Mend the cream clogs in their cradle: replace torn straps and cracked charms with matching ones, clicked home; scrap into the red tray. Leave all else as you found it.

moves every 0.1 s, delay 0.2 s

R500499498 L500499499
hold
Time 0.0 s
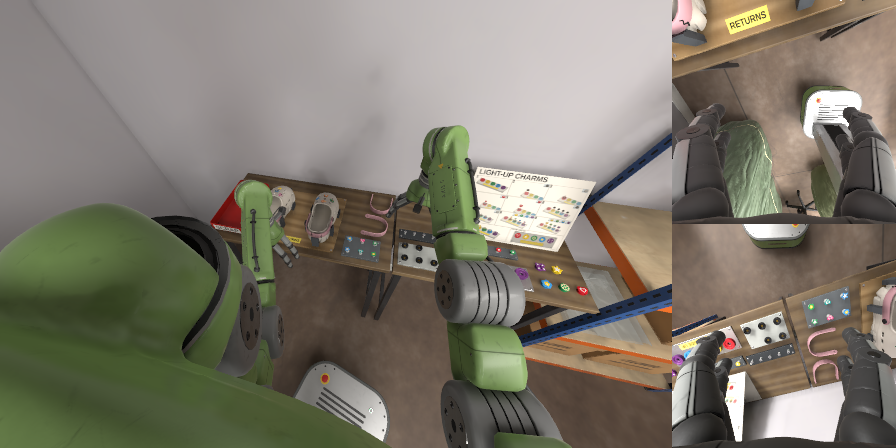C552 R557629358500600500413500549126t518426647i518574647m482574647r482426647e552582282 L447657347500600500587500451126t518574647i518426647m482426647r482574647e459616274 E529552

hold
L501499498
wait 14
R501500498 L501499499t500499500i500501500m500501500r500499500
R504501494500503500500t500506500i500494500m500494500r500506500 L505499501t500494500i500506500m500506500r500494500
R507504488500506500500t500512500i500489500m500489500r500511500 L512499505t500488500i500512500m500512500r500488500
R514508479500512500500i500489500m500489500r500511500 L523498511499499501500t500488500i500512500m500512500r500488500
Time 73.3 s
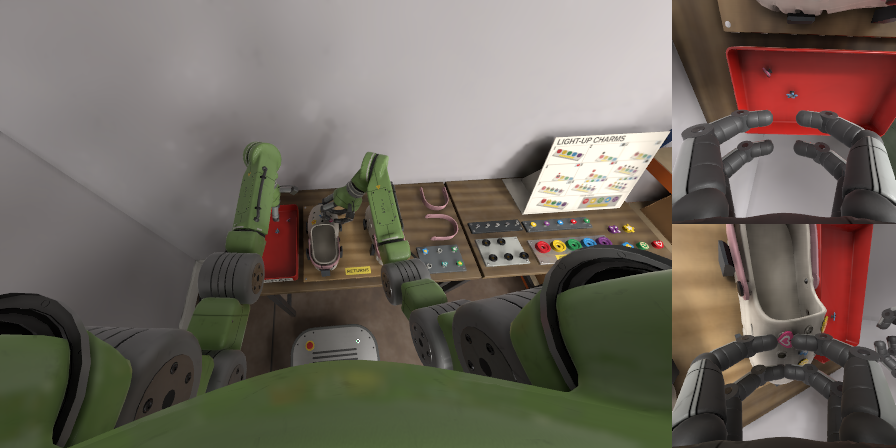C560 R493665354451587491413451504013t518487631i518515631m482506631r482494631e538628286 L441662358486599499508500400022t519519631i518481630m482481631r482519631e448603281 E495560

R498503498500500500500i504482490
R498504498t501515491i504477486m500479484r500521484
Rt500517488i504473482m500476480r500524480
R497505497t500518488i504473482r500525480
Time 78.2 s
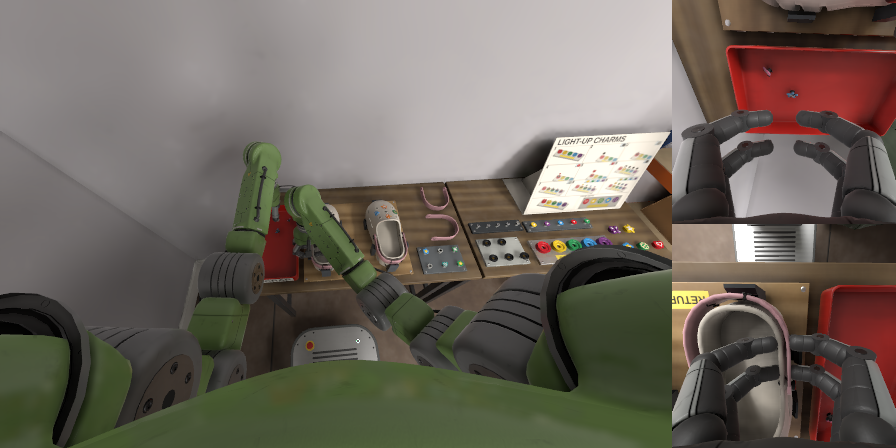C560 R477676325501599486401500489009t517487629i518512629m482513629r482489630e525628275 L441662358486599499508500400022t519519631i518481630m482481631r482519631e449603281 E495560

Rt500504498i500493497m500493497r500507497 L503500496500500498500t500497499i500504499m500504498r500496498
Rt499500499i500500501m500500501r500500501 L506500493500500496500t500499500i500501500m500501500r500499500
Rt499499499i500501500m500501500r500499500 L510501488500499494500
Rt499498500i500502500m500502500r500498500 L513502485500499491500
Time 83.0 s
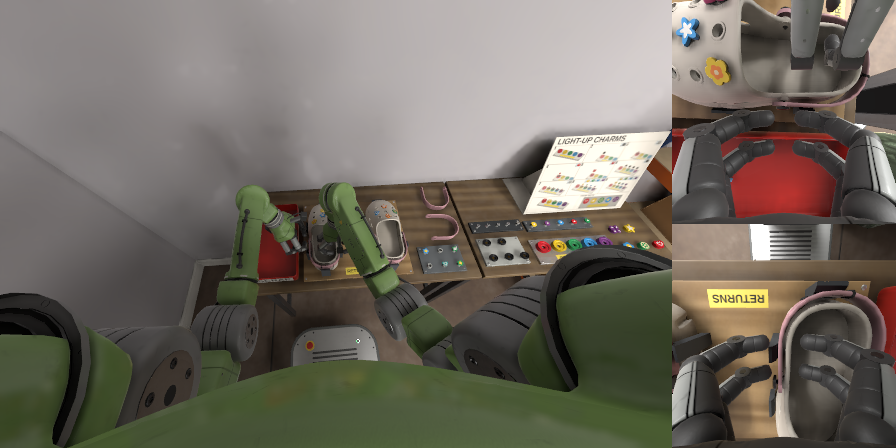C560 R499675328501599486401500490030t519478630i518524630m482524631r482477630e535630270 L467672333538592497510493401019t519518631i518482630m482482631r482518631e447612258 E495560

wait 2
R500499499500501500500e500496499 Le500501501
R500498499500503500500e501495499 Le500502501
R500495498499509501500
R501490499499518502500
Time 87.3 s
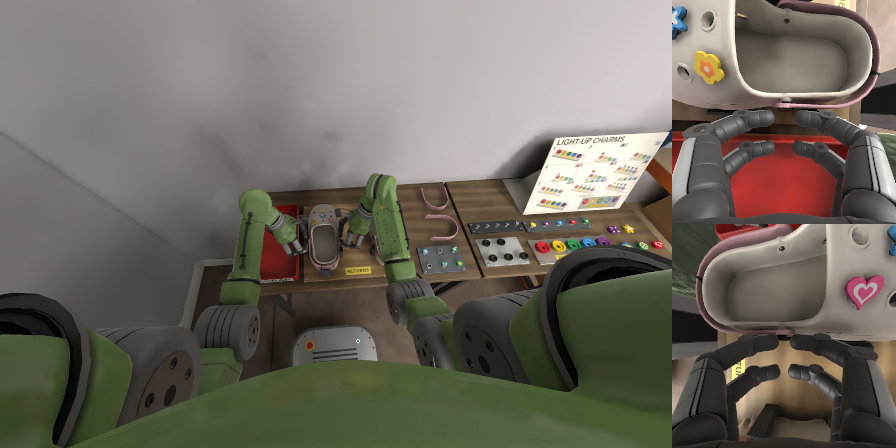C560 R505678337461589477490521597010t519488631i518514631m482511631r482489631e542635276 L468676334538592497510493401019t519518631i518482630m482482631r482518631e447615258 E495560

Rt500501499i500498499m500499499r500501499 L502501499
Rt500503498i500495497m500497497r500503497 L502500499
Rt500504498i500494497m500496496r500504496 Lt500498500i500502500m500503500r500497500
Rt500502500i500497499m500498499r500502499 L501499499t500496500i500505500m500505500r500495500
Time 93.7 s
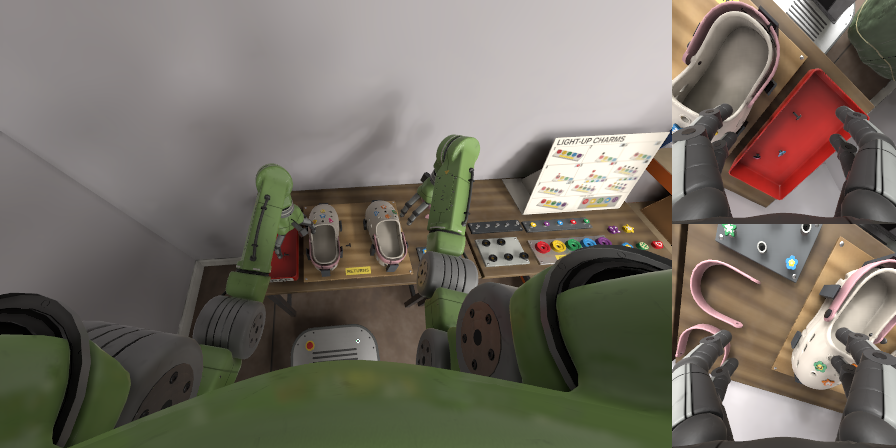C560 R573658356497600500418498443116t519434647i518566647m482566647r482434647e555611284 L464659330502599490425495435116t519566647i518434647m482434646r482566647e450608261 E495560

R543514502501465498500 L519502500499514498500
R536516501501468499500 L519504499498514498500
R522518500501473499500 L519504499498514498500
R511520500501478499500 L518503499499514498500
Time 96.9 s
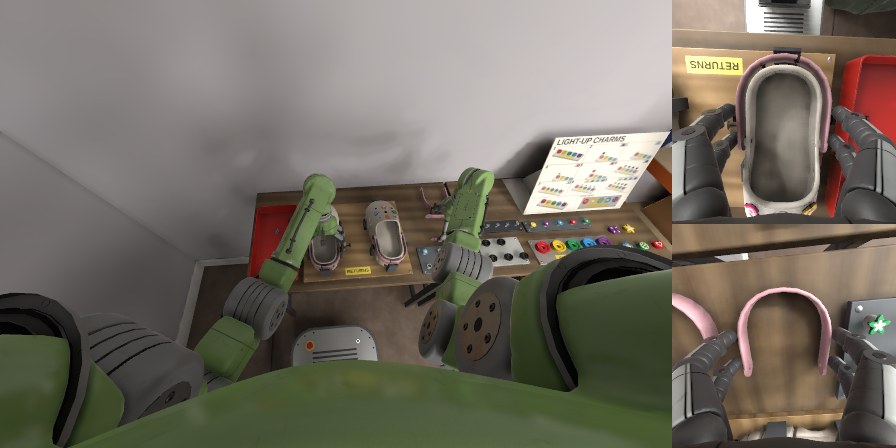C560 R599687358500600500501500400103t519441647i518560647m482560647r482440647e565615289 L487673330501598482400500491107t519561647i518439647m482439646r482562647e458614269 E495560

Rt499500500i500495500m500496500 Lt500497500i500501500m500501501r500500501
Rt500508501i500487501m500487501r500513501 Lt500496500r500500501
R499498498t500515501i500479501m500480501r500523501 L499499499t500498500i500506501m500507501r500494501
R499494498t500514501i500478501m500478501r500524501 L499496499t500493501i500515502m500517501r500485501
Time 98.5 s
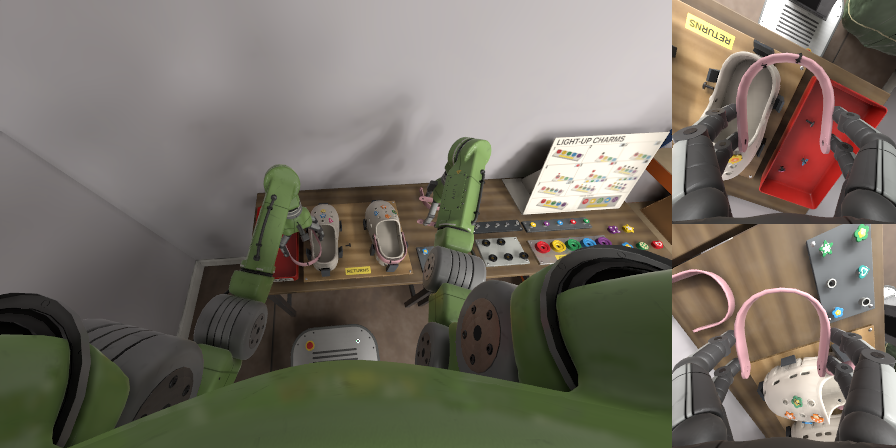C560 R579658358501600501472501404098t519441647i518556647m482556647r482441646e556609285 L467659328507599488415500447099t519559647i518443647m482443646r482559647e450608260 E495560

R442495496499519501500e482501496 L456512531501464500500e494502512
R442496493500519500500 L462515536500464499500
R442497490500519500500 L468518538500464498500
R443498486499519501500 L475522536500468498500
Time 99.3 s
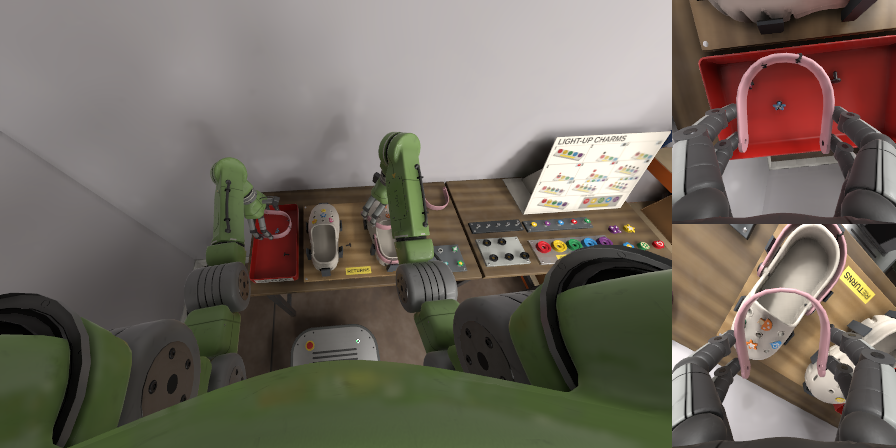C560 R532652352501600500424501435098t519441647i518556647m482556647r482441646e542612278 L437672353517599499498499400099t519559647i518443647m482443646r482559647e440608278 E495560

R452503469500519501500e491500484 L501523500t500489501i500516501m500518501r500481501
R455504466500519501500 L501516499t500496501i500505501m500506501r500494501
R457507466500519501500 L501511499t500501500i500499500m500499500r500501500
R459512471499518501500e493507490 Lm500499500e501506500
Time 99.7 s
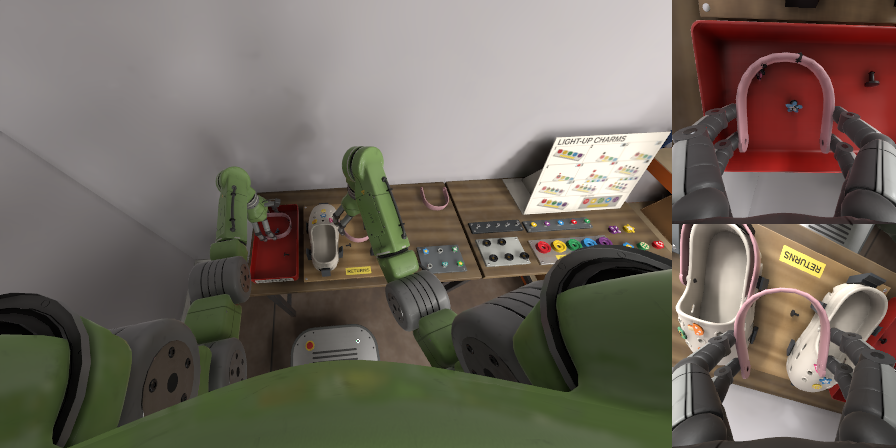C560 R508653339501600501408501461098t519441647i518556647m482556647r482441646e536613270 L435684357518598501507500400100t519559647i518443647m482443646r482559647e439612281 E495560

R461515477499517501500 Lt500502500i500499500m500499500r500502500
R469517485499513501500 L501500500t500502500i500498500m500498500r500502500
R479516491500508501500 Lt500504500i500496500m500495500r500504500
R490512496500504501500
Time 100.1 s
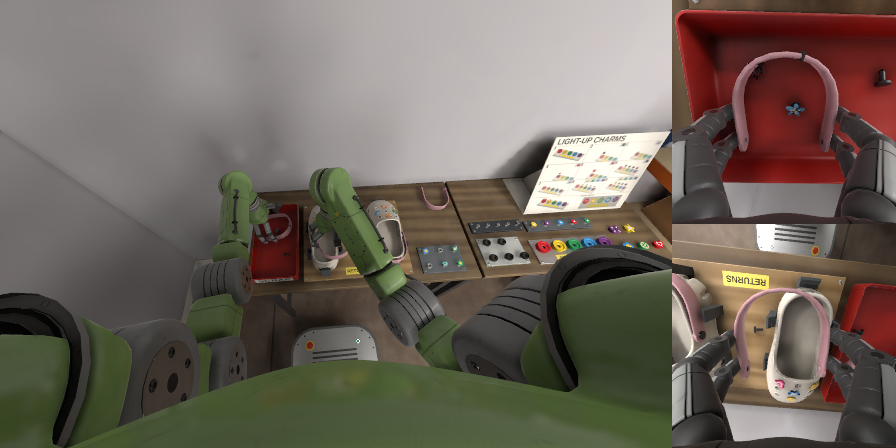C560 R493657329501600500401501483098t519441647i518556647m482556647r482441646e534615267 L435686357517598501507500400104t519561647i518441646m482441646r482561647e439614281 E495560

R497507498 Lt500501500i500497500m500497500r500501500
R501503499
hold
hold
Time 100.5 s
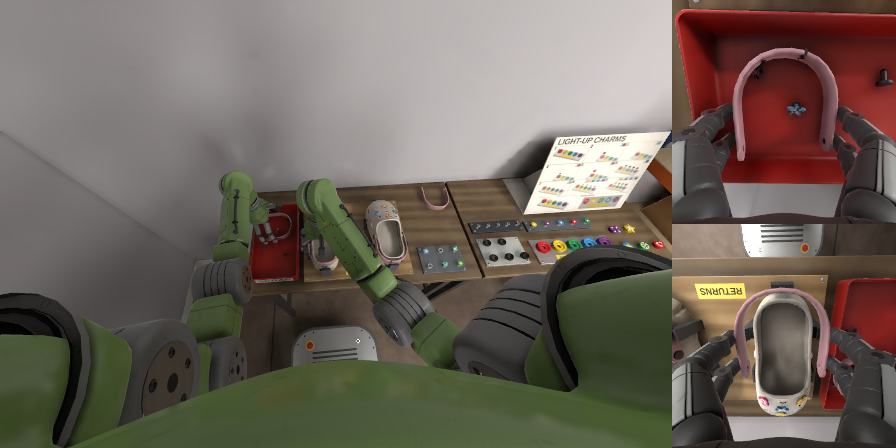C560 R488662327501600500400501491098t519441647i518556647m482556647r482441646e532619267 L435687357517598501507500400111t519564647i518438647m482437646r482564647e440614281 E495560

hold
hold
hold
hold
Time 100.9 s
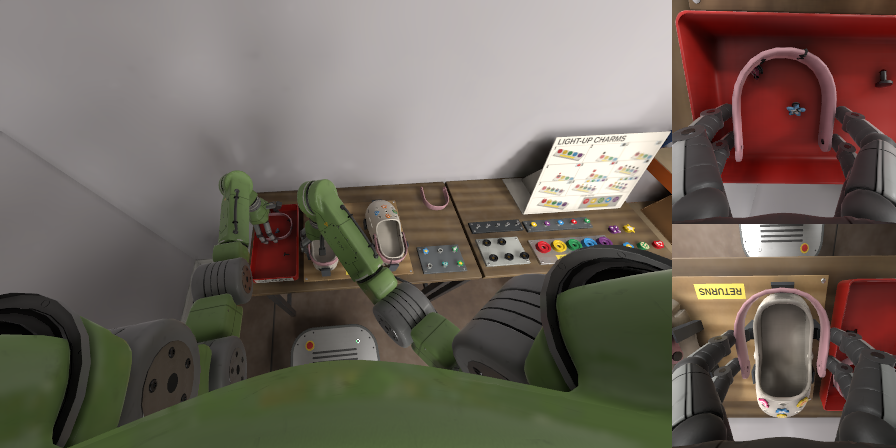C560 R488663327500600500400500491098t519441647i518556647m482556647r482441646e533619267 L435686357517598501507500400111t519564647i518437647m482437646r482563647e440614281 E495560

hold
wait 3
R501500499 L502498499
hold
hold
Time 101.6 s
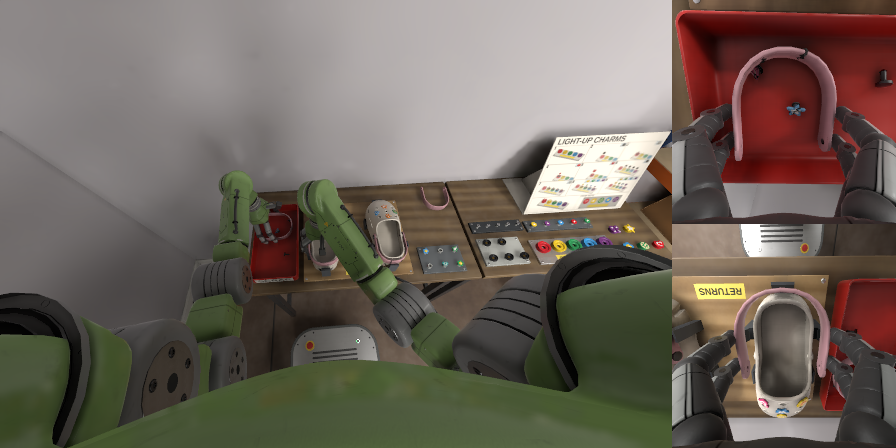C560 R488663327500600500400500491098t519441647i518556647m482556647r482441646e533619267 L435686357517598501507500400111t519564647i518437647m482437646r482563647e440614281 E495560

R501499499
hold
Lt500502500i500498500m500498500r500502500
R500502500500501500500 L501494499i500497500m500497500
R500504501500502500500 L501486499r500502500
R500507501500502500500 L500473499m500499500r500501500
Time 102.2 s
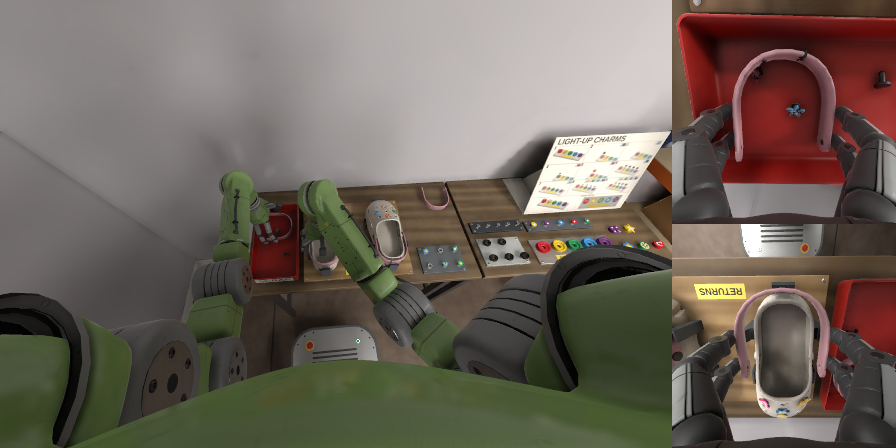C560 R488663327500600500400500491098t519441647i518556647m482556647r482441646e533619267 L436686357517598501507500400113t519565647i518436647m482436646r482564647e440614281 E495560

R500509501500502500500 L500464499
R500512500 L500459499
R500512500 L501460498t500496500i500503500m500503500r500497500
R500511499 L501470497t500491500i500509500m500509500r500492500
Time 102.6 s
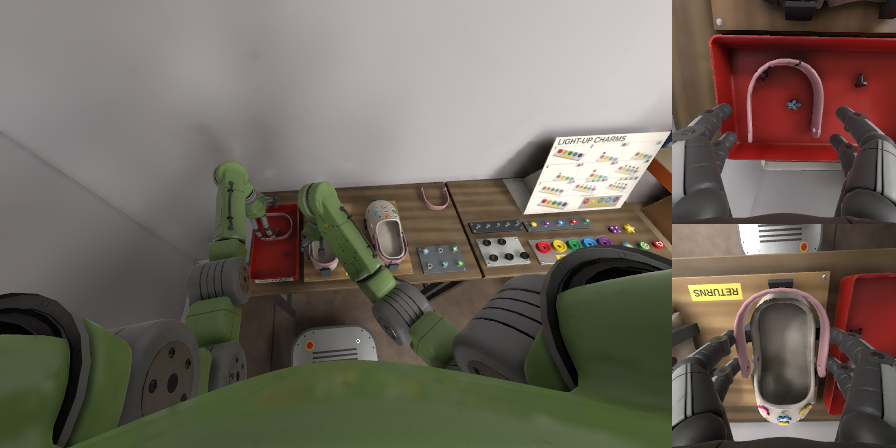C560 R487666328501600500400501494098t519441647i518556647m482556647r482441646e532621267 L435674357517599501507500400116t519566647i518434646m482434646r482566647e440610280 E495560

R501509499t500509501i500484501m500485501r500518502 L502481496t500488500i500512500m500512500r500488500
R501505499t500503501i500495501m500495501r500506501 L503491494i500512500m500512500r500488500
R501502500t500499500i500501500m500501500r500499500 L504496492500500501500t500494500i500512500m500512500r500488500
Rt500499500i500501500m500501500r500499500 L505500490t500496500i500512499m500513498r500488499
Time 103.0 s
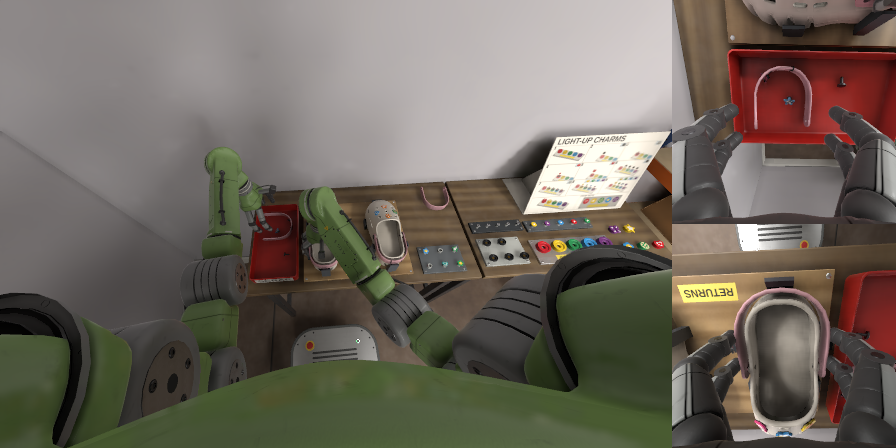C560 R487671328501600500400501494099t519441647i518556647m482557647r482441646e533623267 L436663355517599501507500400094t519555647i518445646m482445646r482555647e440605279 E495560

Rt500498500i500502500m500502500r500498500 L505499490t500496500i500512494m500512494r500488494
R501497499t500498500i500502500m500502500r500498500 L505500490t500494500i500512490m500513489r500488490
R500494499t500495500i500507500m500506500r500495500 L505499491500500501500t500492498i500513485m500513486r500487485
R500485499r500496500 L505500490t500491495i500512489m500511490r500489489
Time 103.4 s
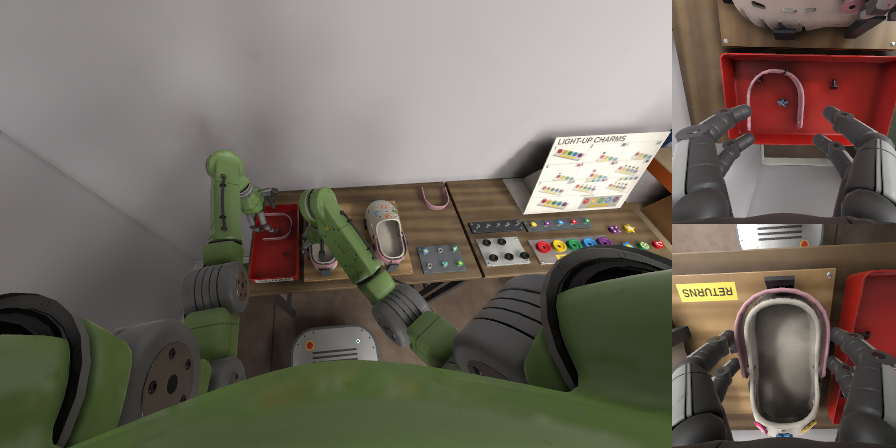C560 R488671328501600500400501494104t519438647i518559647m482559647r482438646e532623267 L438663352516599502507500400073t519549647i518460642m482461641r482540642e441606275 E495560

R501478499t500505500i500497500m500497500r500504501 L505499490500500501500t500491491i500511493m500510494r500489493
R504475500500503500500t500513500i500489500m500489500r500512501 L505499490t500490488i500510498m500510498r500490498
R507478500500508501500t500514500r500513501 L505499490500500501500t500488489i500511500m500511500r500489500
R512485502500514501500t500509500i500489500m500489500r500511500 L505500490t500490493i500505500m500505500r500495500
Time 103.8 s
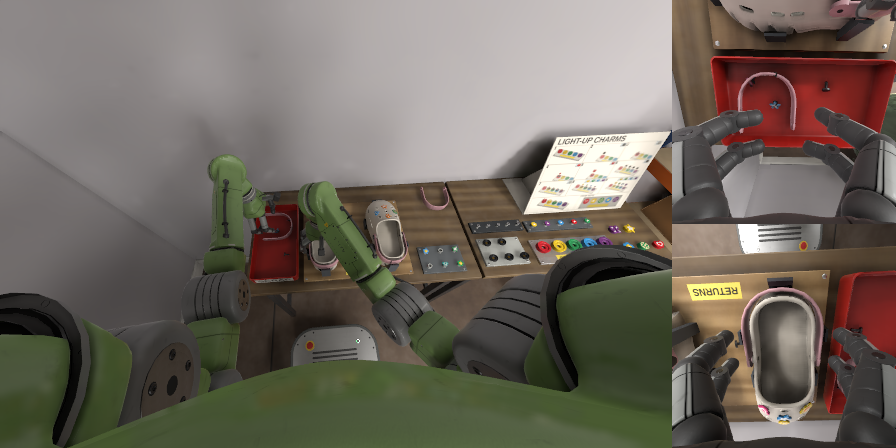C560 R488665328500600500400500494107t519438647i518561647m482561647r482437647e532621268 L439663348515599502507501400050t519539640i518473631m482472631r482528631e443606272 E495560

R516493504500519501500i500489499m500489499r500510500 L505499491500499501500t500492497i500505500m500505500r500495500
R519498505499522501500t500502500i500489496m500489496r500510498 L505499490499499501500t500493499
R520499505499523501500t500504499i500488490m500488490r500511493 L505500490499500501500t500493500
R520500504500523500500t500507498i500487485m500487485r500512488 L505501489500500501500
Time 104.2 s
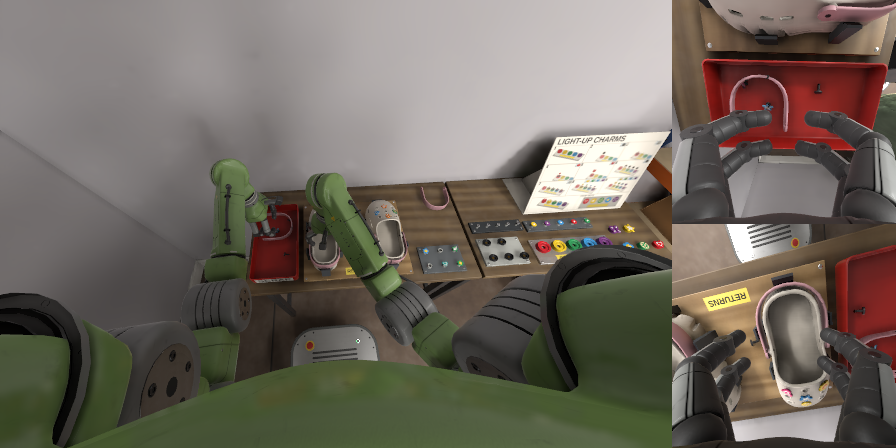C560 R494659330498600500402499521078t519450647i518545646m482545646r482453647e534620268 L441663344513599501508500400029t519525631i518481631m482481631r482519631e444607267 E495560

R520500504500523500500t500509495i500489488m500489488r500512486e507499497 L505504487500500501500t500495500e503506489
R520500504500523501500t500509492i500489493m500490493r500511490e507496498 L505507485500500502500t500499499i500503499m500503499r500497499e503508487
R520500504499524501500t500509488i500490497m500490497r500510494e506499499 L504511483t500497498i500507497m500507497r500493497e503508485
R519500505499524501500t500511488i500490499m500490499r500510498e503501501 L504514481500500502500t500499499i500501499m500501499r500499499e503508483
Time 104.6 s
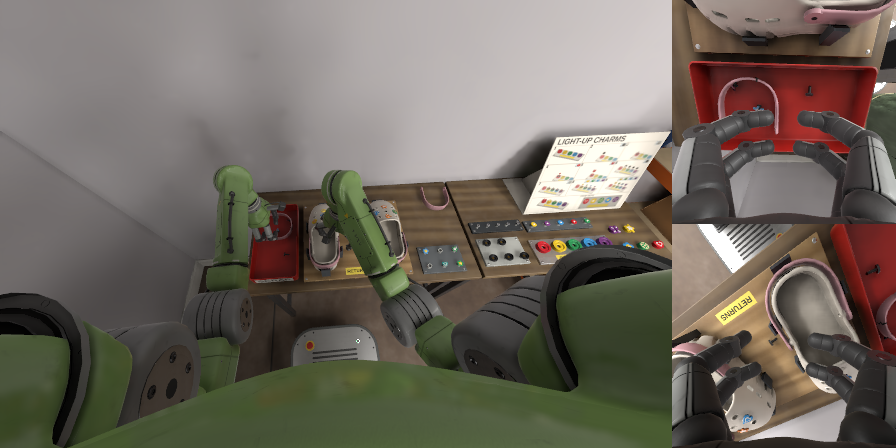C560 R501660332498600500412498548056t518458644i518531632m482531632r482467634e536621267 L443665340512599501508500400022t519520631i518482630m482482631r482518631e445608264 E495560

R519501505499524501500t500510492i500494500m500494500e505503500 L504514482500500502500t500499500i500498501m500498501r500502501e502504490
R517505505499525501500t500508496i500495500m500495500r500505500 L504514482500500502500
R515511506499527501500t500506499i500496500m500496500r500505500 L504515483500500502500m500497501
R514518507499530501500t500505500i500497500e503511501 L503516487e501503491
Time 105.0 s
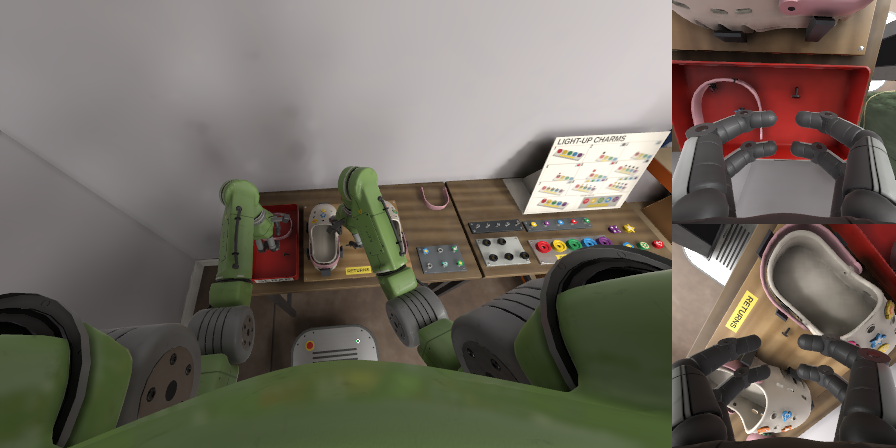C560 R509660334496600499434498575034t518471631i518521631m482521631r482478631e539620266 L444670333509600501508500400019t519518630i518484630m482484630r482516630e446610257 E495560

R512522507499532501500t500507500 L502518492
R510525506498530501500 L501519496
R508525506499525501500t500502500 L500518498
R505526504500516501500t500501499i500496498m500496498r500504498 L500513499
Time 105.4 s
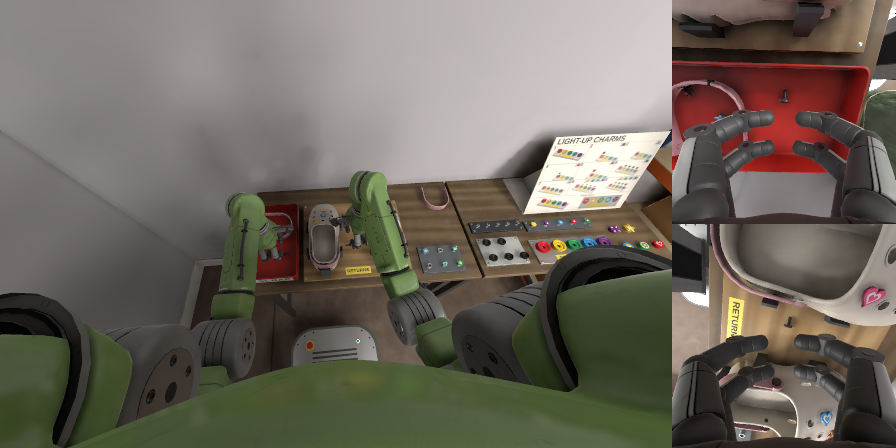C560 R514669338493600499477499597022t518479631i518518631m482518631r482482631e540627267 L445678329508600501508500400020t519518630i518483631m482482630r482518631e447613251 E495560

R503525501500508500500t500501500i500500499m500501500r500501500 L500508499
R501519499t500502499i500497499m500497499r500503499 L500503499
R501512499t500502500i500502501m500502501r500498501 L500501499
R500506499
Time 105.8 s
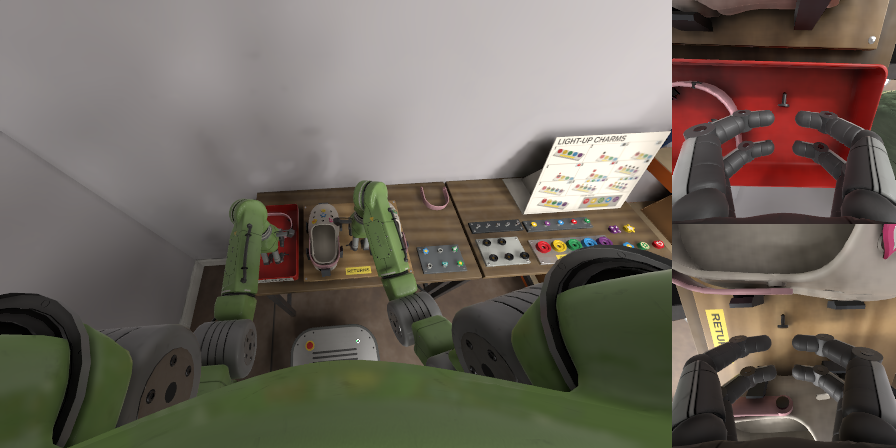C560 R516679339493600499493501600019t518481630i518516630m482517630r482483630e541630266 L445682329508600501508500400020t519518630i518483631m482482630r482518631e447614251 E495560

hold
hold
hold
hold
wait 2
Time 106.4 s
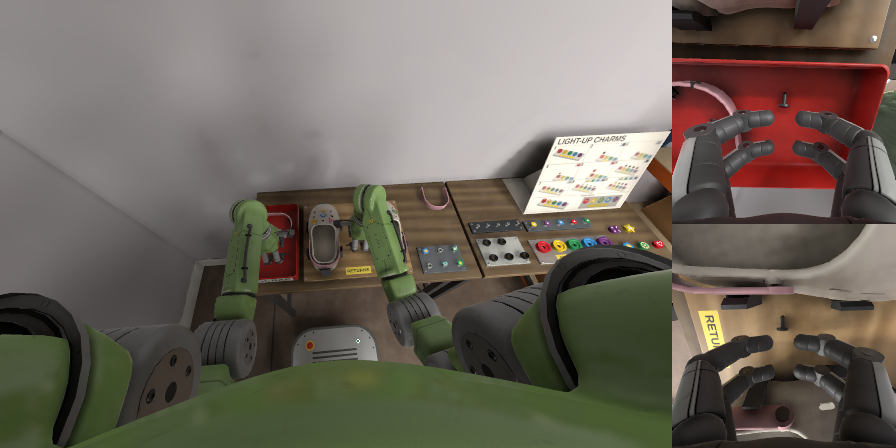C560 R516681339493600499493500600019t518482630i518518631m482518631r482482631e541631266 L445683329508600501508500400020t519518630i518483631m482482630r482518631e447614251 E495560

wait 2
R500504498t500501500i500498499m500498499r500502499 L500505499500501500500t500498500i500502499m500501499r500498499
R500510498500501500500t500503499i500495498m500495498r500505498 L500510500500503501500t500496499i500505498m500505498r500495498
R500516498t500501500i500499500m500499500r500501500 L500516500500504501500t500499500i500501500m500501500r500499500
R500518499501501500500t500502499i500497499m500497499r500503499 L501518501500504500500t500498499i500503499m500504499r500497499
R500515498t500500501i500500501m500500501r500500501e501502497 L501515500t500500501i500499501m500499501r500501501e500512502
R500509499500501500500t500501501i500498501m500498501r500502501 L500508500t500499501i500502501m500501501r500498501
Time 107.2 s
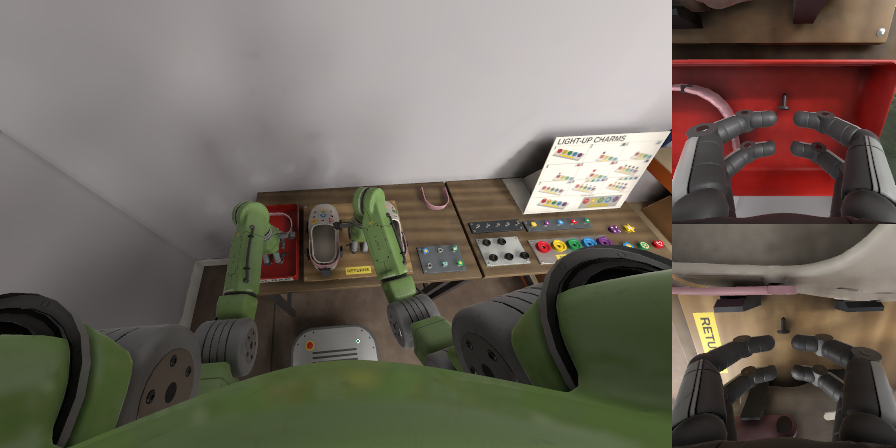C560 R516685339493600499493500600015t518484630i518515629m482515629r482485629e541632266 L445687329507600500504500400014t519516630i518485629m482485629r482515629e447616252 E495560

Rt500504501i500496501m500496501r500504501 Lt500496501i500504501m500504501r500496501
Rt500505500 Lt500495500
Rt500505500i500495500m500495500r500505500 Lt500495500i500505500m500505500r500495500
Rt500499500i500499500m500495500r500505500 Lt500501500i500500499m500505500r500495500
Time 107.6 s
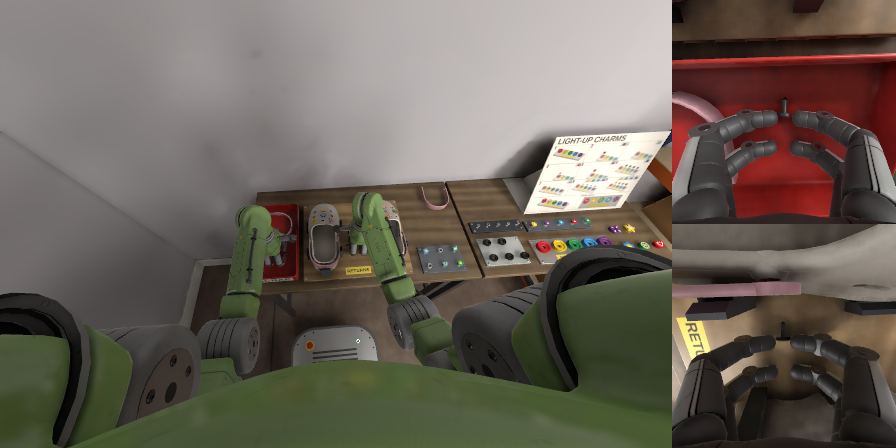C560 R516689338493600499495500600010t518486631i518513631m482513631r482487631e541633265 L445691329507600500502500400011t519514631i518487631m482487630r482513631e447619253 E495560

Ri500499499m500495500r500505500 Lm500505500r500495500
Rm500495500r500505500 Li500500499m500505500r500495500
Rt500502499i500498499m500499499r500501499 Lt500499499i500501499m500500499r500499499
Rt500504498i500494497m500497497r500503497 Lt500496498i500505498m500503497r500497497
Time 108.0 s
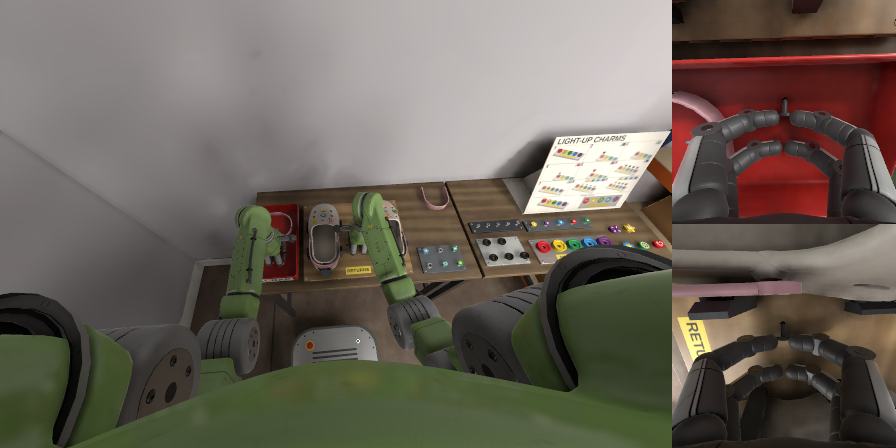C560 R516689339493600500495500600010t518486631i518512631m482507631r482492631e541633265 L445691329507600500502500400011t519514631i518487630m482492631r482507631e447619253 E495560

Rt500505498m500496497r500504497 Lt500495498i500506498m500504497r500496497
Rt500505498i500492497m500495497r500505497 Li500507497
R500497499t500506497i500491496 L500497499t500495498i500508497m500505498r500495498
R500494499500500501500m500495497r500505497 L500492499t500494497i500509496m500506497r500494497
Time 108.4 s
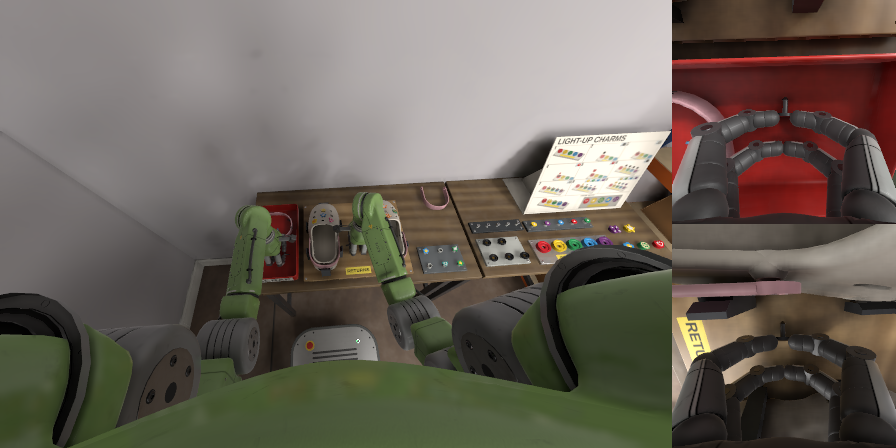C560 R516689338493600499495500600009t518487631i518512631m482506629r482493629e541633265 L445691329507600500502500400010t519513631i518487631m482493629r482506630e447619253 E495560

R499488498497500505500 L502481500499499497500
R498482498493501510500 L504471500499499492500
R495478498489501517500 L510465502499498488500
R493477498486501521500 L518467505498497485500
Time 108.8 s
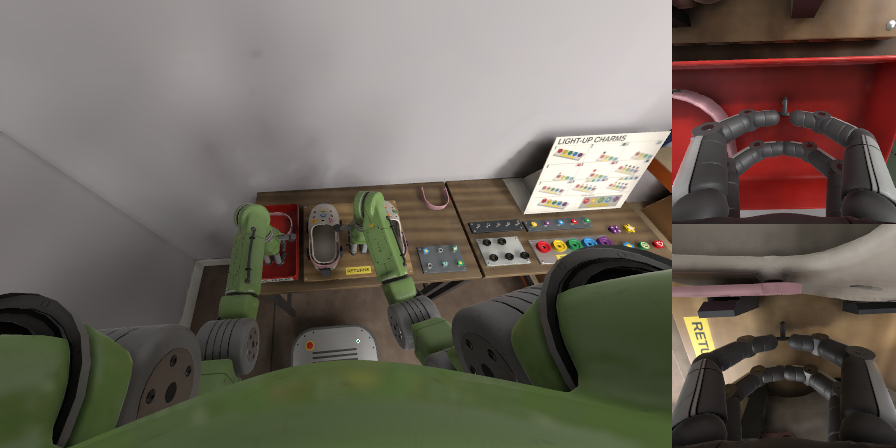C560 R515687338490600498495502600009t518487631i518512631m482506629r482494629e542632265 L446687329509600500503500400010t519513631i518487631m482494629r482506630e447617253 E495560

R493482498488501518500 L529481510497497483500
R495488500491501512500 L536495512497497483500
R497494499495500506500 L531504508497498487500
L521505504499499492500
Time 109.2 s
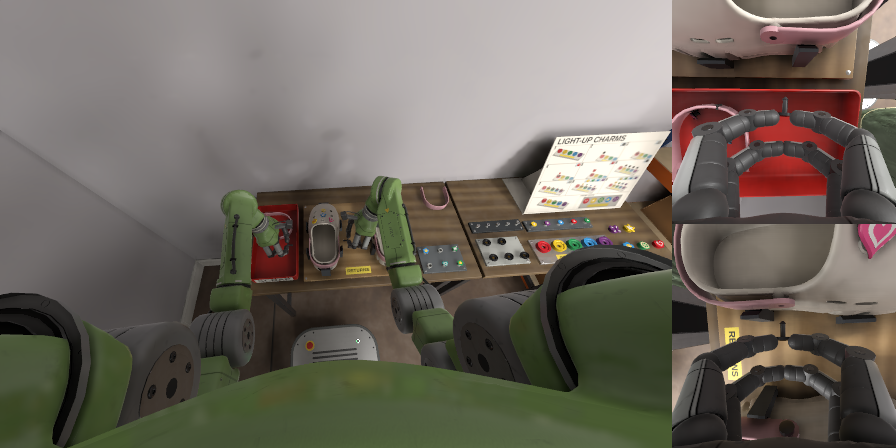C560 R512678337466592482494517598009t518487631i518512631m482506629r482494629e543629272 L453675332528596498506497400010t519513631i518487631m482494629r482506630e445612256 E495560

R500499498500500501500 L510504500500499496500
hold
hold
hold
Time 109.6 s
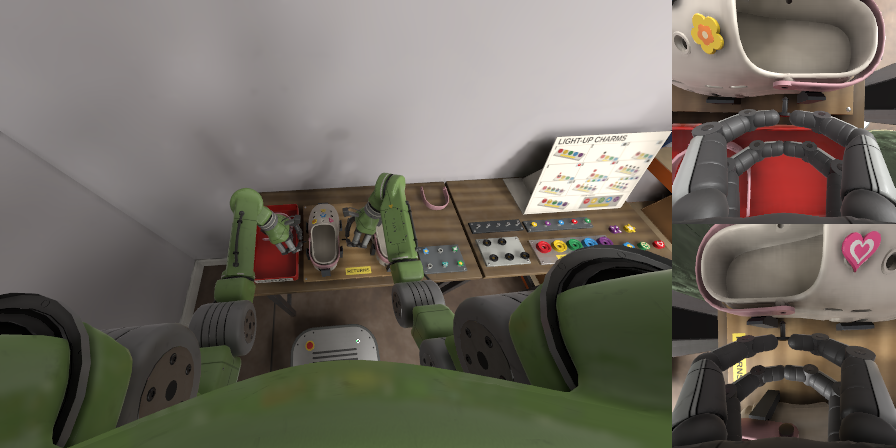C560 R511677337461589478493521598009t518487631i518512631m482506629r482494629e543629274 L463677334540591497508493401010t519513631i518487631m482494629r482506630e446612259 E495560

hold
hold
hold
hold
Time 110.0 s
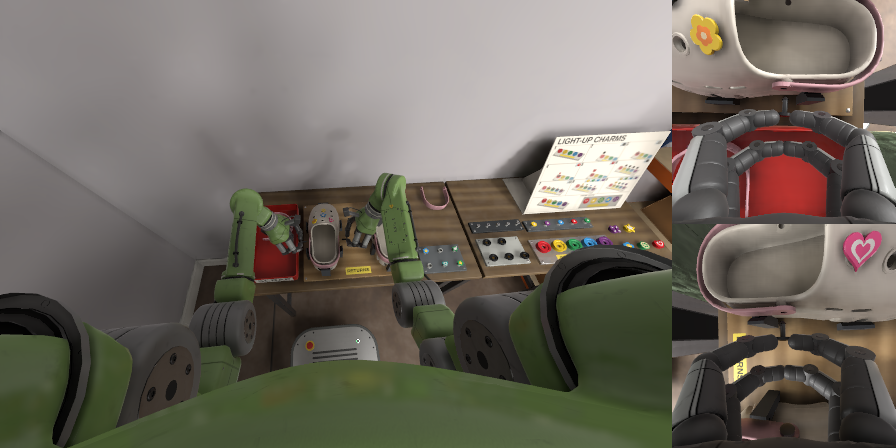C560 R511677337460589478493521598009t518487631i518512631m482506629r482494629e543629274 L463677334541591497508493401010t519513631i518487631m482494629r482506630e446613259 E495560

hold
R499500499
R498500499 L501499499i500510494
R498499500 L502499500
R498499500 L502499500
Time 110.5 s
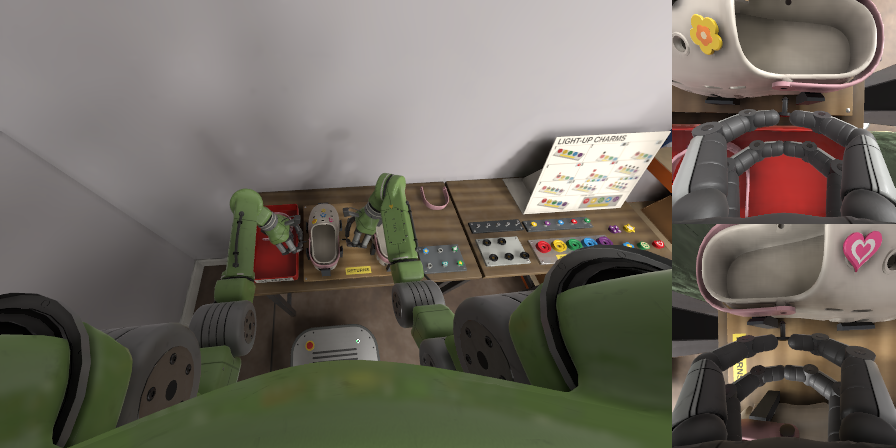C560 R511677337460589478493521598009t518487631i518512631m482506629r482494629e543629274 L463677334541591497508493401010t519513631i518487631m482494629r482506630e446613259 E495560

R497499499 L503499500500499500500
R496499499 L503499499
R496499499 L504499499
R495499499 L505499499
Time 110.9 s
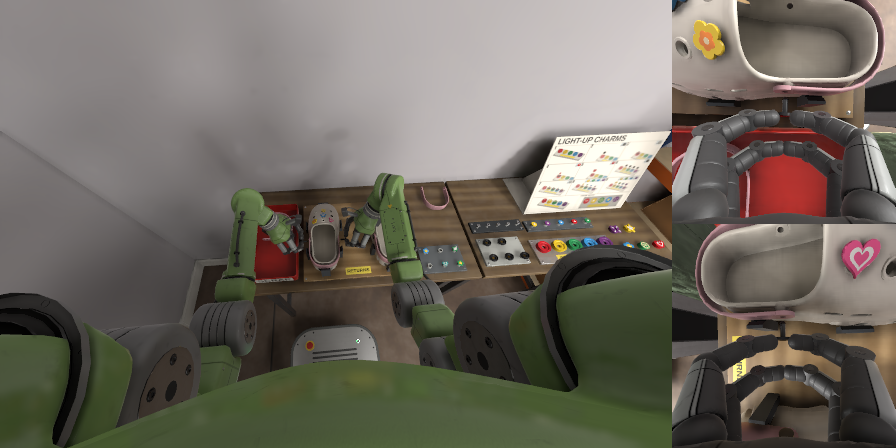C560 R510677337460589478493521598009t518487631i518512631m482506629r482494629e543629274 L464677334541591497508493401010t519513631i518487631m482494629r482506630e446612259 E495560

R495499498 L506499499
R495500498 L505499498
R494500498 L506500498
R494499498 L506500499
